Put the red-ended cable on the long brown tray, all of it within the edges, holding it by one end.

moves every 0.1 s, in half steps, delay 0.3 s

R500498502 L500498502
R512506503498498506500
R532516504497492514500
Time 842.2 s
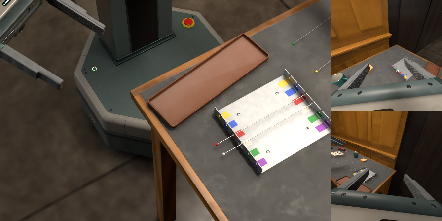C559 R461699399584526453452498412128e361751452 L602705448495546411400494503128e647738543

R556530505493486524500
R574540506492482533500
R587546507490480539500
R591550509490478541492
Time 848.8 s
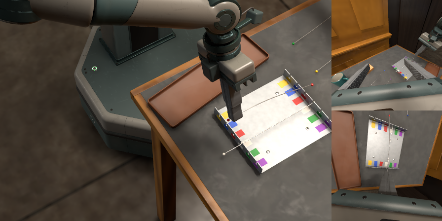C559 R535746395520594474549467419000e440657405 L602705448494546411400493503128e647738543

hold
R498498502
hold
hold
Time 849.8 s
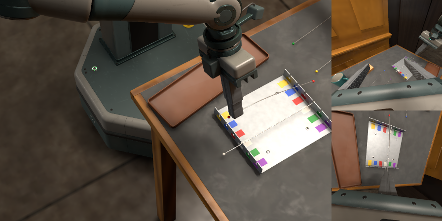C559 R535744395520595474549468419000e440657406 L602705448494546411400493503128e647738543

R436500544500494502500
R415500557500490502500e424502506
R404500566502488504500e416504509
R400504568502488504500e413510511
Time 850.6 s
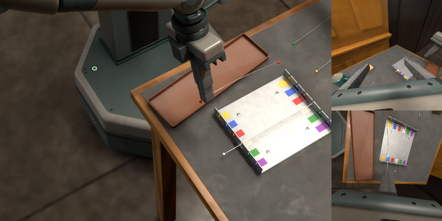C559 R516745407520595476555468423000e421657408 L602705448494546411400493503128e647738543

R467594524e511526485
R483586513e523526483
R492566508502498502500
R496546504
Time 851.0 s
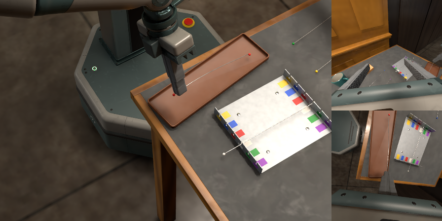C559 R506754415520595477560470426000e415661408 L602705448494546411400494503128e647738543

R498528502
R498516500
hold
hold
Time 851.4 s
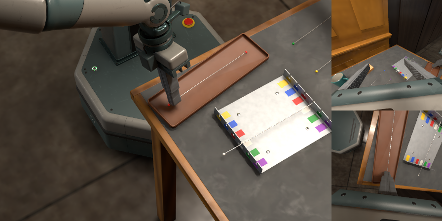C559 R503767416519596479561471427000e419665405 L602705448494546411400493503128e647738543

R500500502
hold
hold
hold
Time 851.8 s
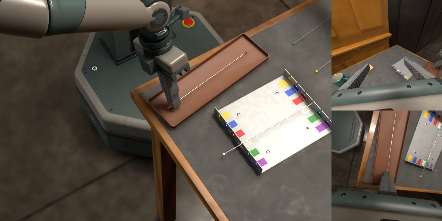C559 R503769416519596479562471427000e419666404 L602705448494546411400493503128e647738543

hold
hold
hold
hold
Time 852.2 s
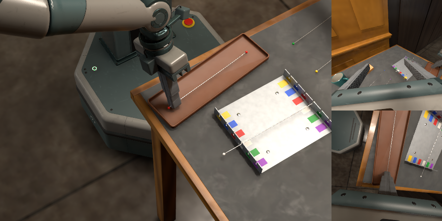C559 R504769416519596479562471427000e419666404 L602705448494546411400493503128e647738543

hold
hold
R498498502500500500513
hold
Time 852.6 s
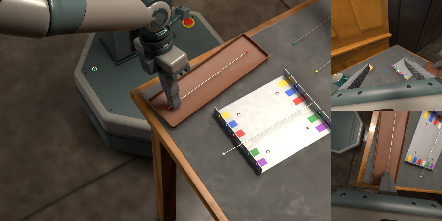C559 R504769416519596479562471427000e419666404 L602705448494546411400493503128e647738543

hold
hold
R498496500
R496484504
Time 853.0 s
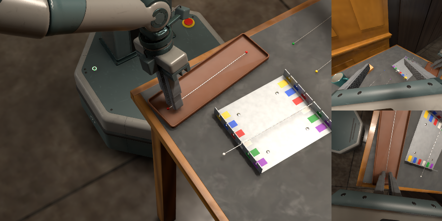C559 R503769417519596479562471427013e419666404 L602705448494546411400493503128e647738543

R492466508500500500511
R487438515
R481412521498500500521
R477394525e454444541
R476386527500500500510e451446547
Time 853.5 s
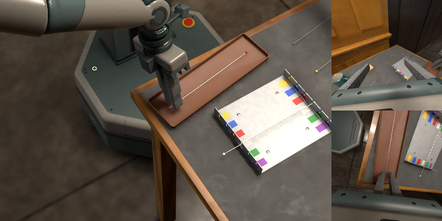C559 R503767417519596479562471427024e418665405 L602705448494546411400493503128e647738543

R477400525e454456543
R483418521e466466534
R489450515
R494474506
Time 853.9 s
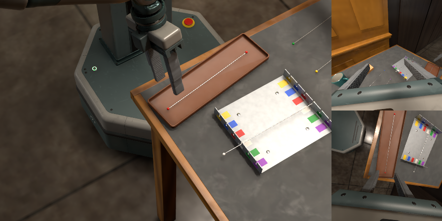C559 R500751420520596478561471427056e411656412 L602705448494546411400493503128e647738543

hold
hold
hold
hold
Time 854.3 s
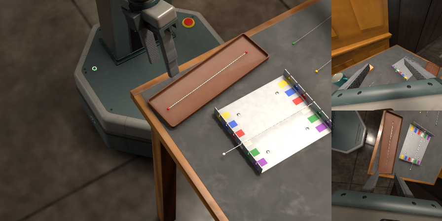C559 R498741423520596479561471427056e406652416 L602705448494546411400493503128e647738543

hold
hold
hold
hold
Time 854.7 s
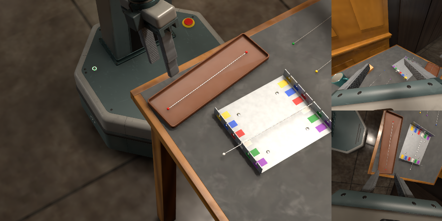C559 R498741423519596479562471427056e406652416 L602705448494546411400493503128e647738543

hold
hold
hold
hold
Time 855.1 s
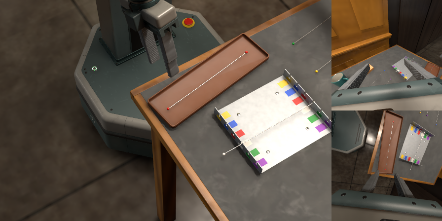C559 R498741423519596479562471427056e406652416 L602705448494546411400493503128e647738543

done
